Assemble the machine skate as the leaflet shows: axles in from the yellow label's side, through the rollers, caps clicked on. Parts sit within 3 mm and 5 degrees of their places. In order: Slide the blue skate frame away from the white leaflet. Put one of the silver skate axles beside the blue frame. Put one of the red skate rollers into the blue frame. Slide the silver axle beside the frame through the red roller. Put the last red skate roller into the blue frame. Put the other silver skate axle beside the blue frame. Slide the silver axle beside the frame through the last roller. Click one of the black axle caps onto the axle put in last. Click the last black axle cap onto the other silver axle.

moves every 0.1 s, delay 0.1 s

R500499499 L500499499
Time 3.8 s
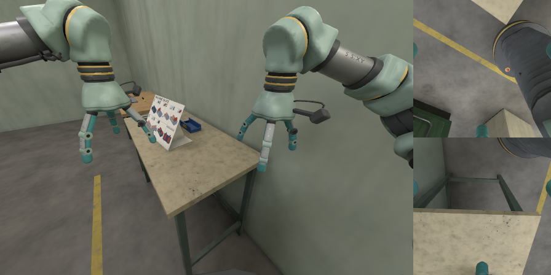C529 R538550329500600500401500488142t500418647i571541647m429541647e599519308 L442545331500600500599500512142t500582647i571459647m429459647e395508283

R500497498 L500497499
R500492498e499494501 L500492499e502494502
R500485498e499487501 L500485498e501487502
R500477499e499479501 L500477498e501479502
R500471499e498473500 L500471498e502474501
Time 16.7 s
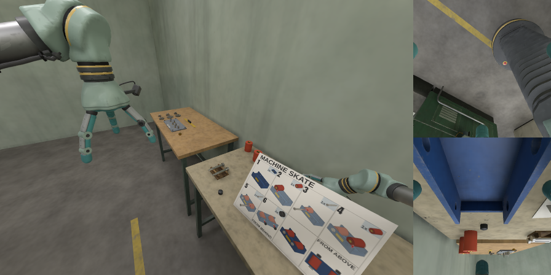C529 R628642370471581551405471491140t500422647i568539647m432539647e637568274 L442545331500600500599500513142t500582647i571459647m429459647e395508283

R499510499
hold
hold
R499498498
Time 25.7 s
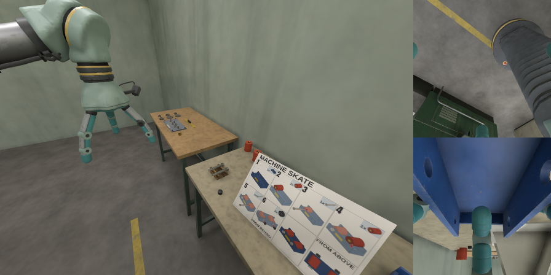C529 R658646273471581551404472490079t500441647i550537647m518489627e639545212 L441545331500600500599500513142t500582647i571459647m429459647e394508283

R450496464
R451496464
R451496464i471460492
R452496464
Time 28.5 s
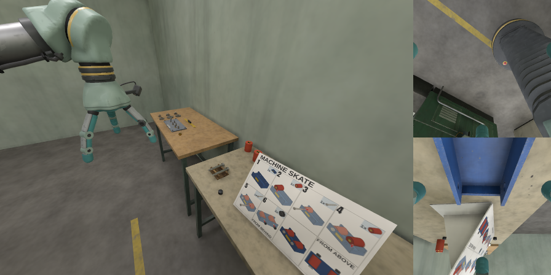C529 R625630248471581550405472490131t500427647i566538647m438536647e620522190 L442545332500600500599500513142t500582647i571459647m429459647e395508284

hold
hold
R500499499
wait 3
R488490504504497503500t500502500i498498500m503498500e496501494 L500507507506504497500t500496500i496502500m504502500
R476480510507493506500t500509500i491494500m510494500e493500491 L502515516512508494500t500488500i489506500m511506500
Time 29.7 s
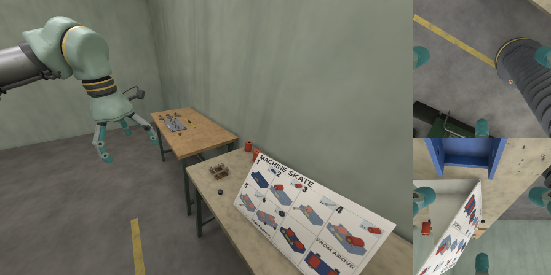C529 R614621254457572554410465475108t500437647i554531647m447531647e617521187 L444553341510598518599490499121t500569647i560466647m440466647e388519286

R439471524517468512500t500505500i491495500m510494500 L511543549528515489500t500495500i497502500m503502500
R441477523517465510500t500507500i491495500m510494500 L512544550528514491500t500502500i495503500m505503500
R446483522516462508500t500508500i490494500m510494500 L512545550529513492500t500502500i499501500m501501500
R452487522515461505500t500508500i490494500m510494500 L511545550529512493500t500499500i497501500m503501500
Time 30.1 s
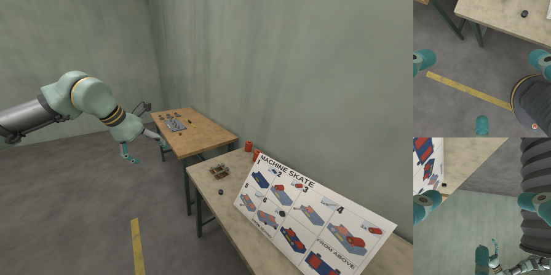C529 R592610263430554547430462439086t500445647i543525647m459524647e623526189 L448568359528585545595481476109t500564647i554469647m446469647e381540288

R458490522514460503500t500508500i490494500m511494500 L511546550531511493500t500491500i490505500m509505500
R463492523514461501500t500511500i489494500m511494500 L510545550532511494500t500497500i499501500m501501500
R466493525513461499500t500512500i489493500m511494500 L509543546533510494500i504498500m496498500
R467494527513461497500t500513499i490494499m505497499e528533573 L508538540532508495500
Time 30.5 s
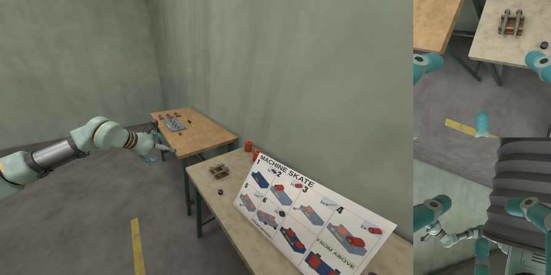C529 R576606270412545516469473409059t500456647i531518647m472516647e635534207 L452583377542562566589485457097t500560647i547473647m452473647e379561289

R467494531513461495500t500513499i494497499m504497499e523537580 L506530530528506496500
R467494534513461494500t500507499i498499499m502499499e517543586 L504522521521504498500
R468494538513462492500t500503499i494497498m507496498e508550593 L501512511513502499500
R467494540514462490500t500502500i499499500m501500500
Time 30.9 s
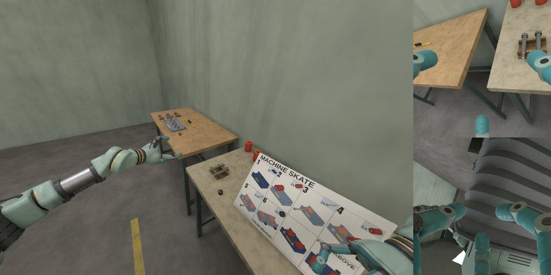C529 R565604279415549481516488402037t500471646i522513646m478512646e644546233 L455594390551535579585498447108t500562647i553469647m446469647e382580288

R464494542515463489500t500503501
R460493543515463488500t500503501m498501501 L499499499
R455492544515464487500t500501500i498499500m501499500e450535616
R450491543516464486500t500506498i491495497m508495497e435515614
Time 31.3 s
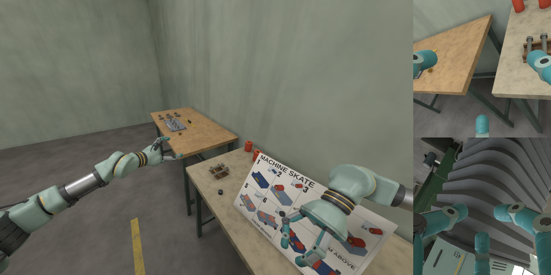C529 R553603293437564456558499418033t500474647i521512646m480512646e639565269 L455595391551531580584500446108t500562647i554469647m446469647e383583287

R445490543517465485500t500503499i497499499m502499499e422495607
R441490541518465484500t500501500i503502501m497502501e412480596
R437490539519466484500m495503502e404465583
R434490537519466484500t500499501
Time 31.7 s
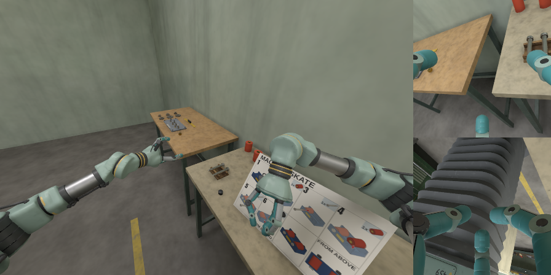C529 R537601309471582450587500450026t500477646i517510645m482510645e615567306 L455596391551531580584500446108t500562647i554469647m446469647e383583287

R431491533520467484500
R428490529521468484500
R425491523521469484500
R424493517521471485500
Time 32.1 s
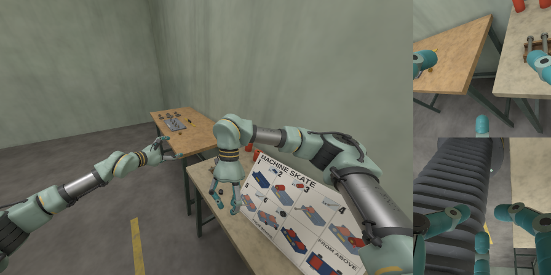C529 R514597322506594466599489487032t500476647i521512646m479512646e579549326 L455595391551531580584500446108t500562647i554469647m446469647e383583287

R425495512520473486500
R429496508519475488500
R442496505516479491500
R457497503512484494500e441489484
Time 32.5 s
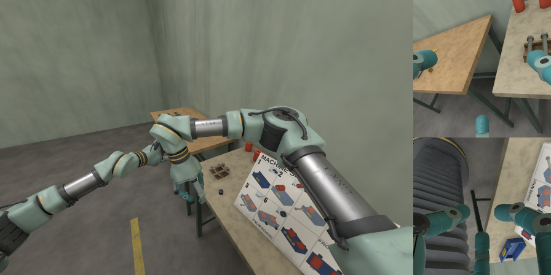C529 R489596328531595495594470515032t500476647i521512646m479512646e541533326 L456595391551531580584500446108t500562647i554469647m446469647e384583287

R477498502507491497500
R491499500
hold
hold
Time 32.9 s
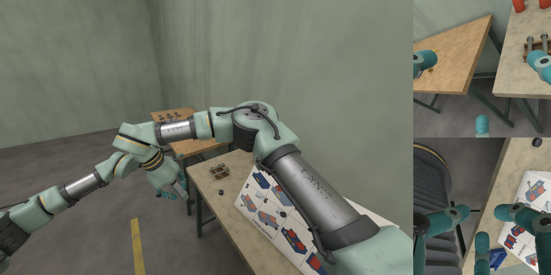C529 R478596330536593510589462525032t500476647i521512646m479512646e526531321 L456596391551531580584500446108t500562647i554469647m446469647e384583287

hold
hold
hold
L502497497
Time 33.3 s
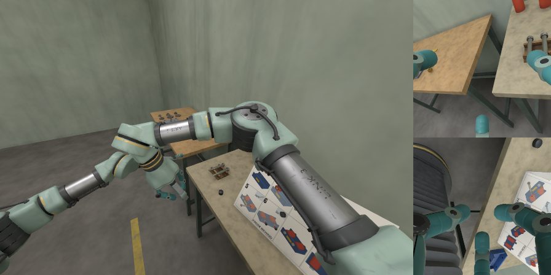C529 R477596330536593510589463525032t500476647i521512646m479512646e526531321 L456596391551531580584500446108t500562647i554469647m446469647e384583287

R503499499 L503497497
L503497497
hold
hold
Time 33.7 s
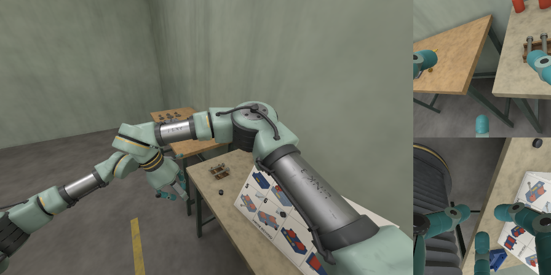C529 R477596330536593510589463525032t500476647i521512646m479512646e526531321 L456596390551531580584500446108t500562647i554469647m446469647e384583287

hold
B501501499
B503505495
B506510488
B509515481
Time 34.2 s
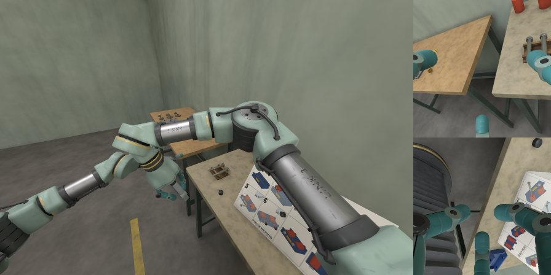C529 R477596330536593510589463525032t500476647i521512646m479512646e525531322 L456595390551531580584500446108t500562647i554469647m446469647e383583287

B513520476
B517525470
B520530464
B523535458
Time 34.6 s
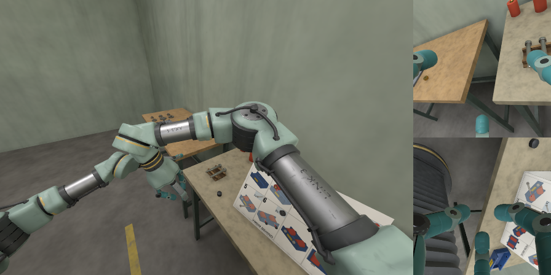C529 R477596330536593510589463525032t500476647i521512646m479512646e525531322 L456595391551531580584500446108t500562647i554469647m446469647e383583288

B526539453
B529542448
R501499499 B532546444
B534549440
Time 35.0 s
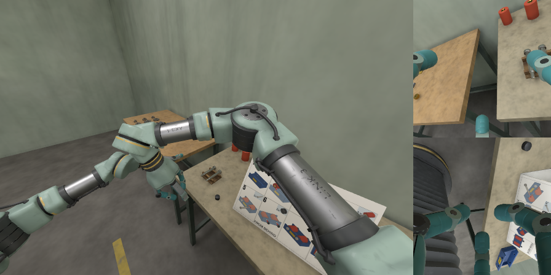C529 R477596330536593510589463525032t500476647i521512646m479512646e526531322 L456595391551531580584500446108t500562647i554469647m446469647e384583288

B536552436
B538555433
B540557430
B542558428
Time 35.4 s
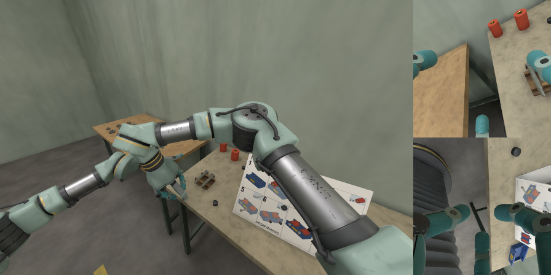C529 R477596330536593510589463525032t500476647i521512646m479512646e526531322 L456596391551531580584500446108t500562647i554469647m446469647e384583288

B543559426
B543561425
B543561424
B544561424
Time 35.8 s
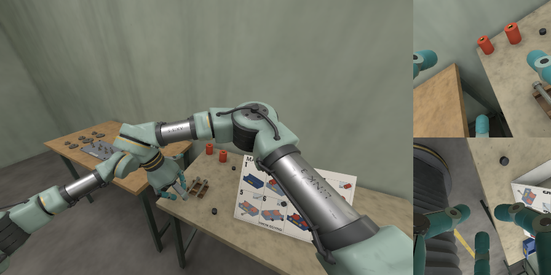C529 R478596330536593510589463525032t500476647i521512646m479512646e527531322 L456596391551531580584500446108t500562647i554469647m446469647e384583287

B544561425
B543560426
B542558427
B540557429
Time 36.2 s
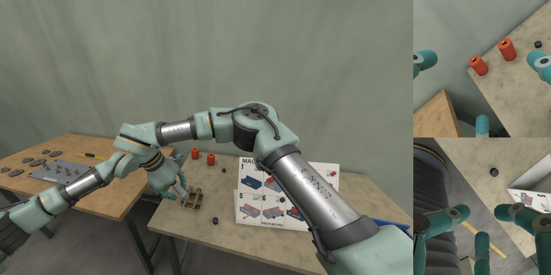C529 R478596330536593510589463525032t500476647i521512646m479512646e527531322 L456596391551531580584500446108t500562647i554469647m446469647e385583288

B539555431
B537553434
L502498498 B535550438
B532547443
